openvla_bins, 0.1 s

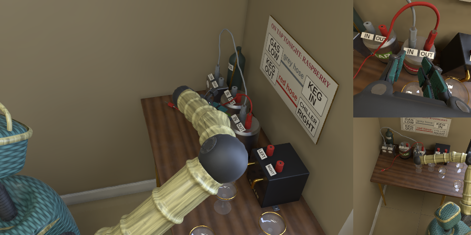R 188 -6 1407, 70 29 65, 26 75 -61, 42. Base. Camera 1139, 0 -75 -66

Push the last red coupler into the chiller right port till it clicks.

117 122 140 132 125 143 95 128 128 128
